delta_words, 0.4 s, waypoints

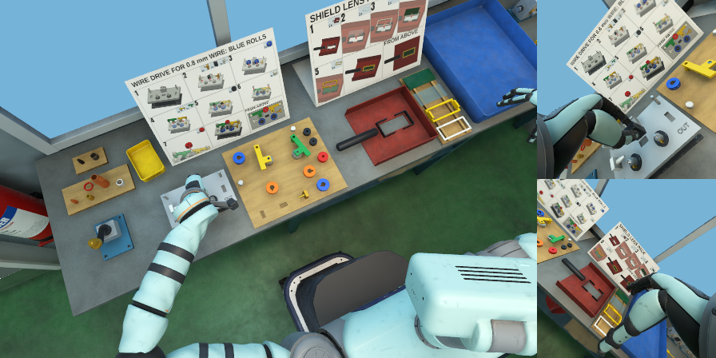R 543 619 333, 0 100 0, -42 0 91, 81, tips 13 -10 103, 18 89 104, 3 89 105. L -176 822 225, 1 100 0, 42 -1 -91, 0, tips 13 -31 104, 14 -51 105, 6 -38 52. Base. Camera 966, 0 95 31, 100 0 0

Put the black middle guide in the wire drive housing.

R right 0 L left 25 down 41 tipaway 0 close 1t501488496i501512496m500500501 B500500500
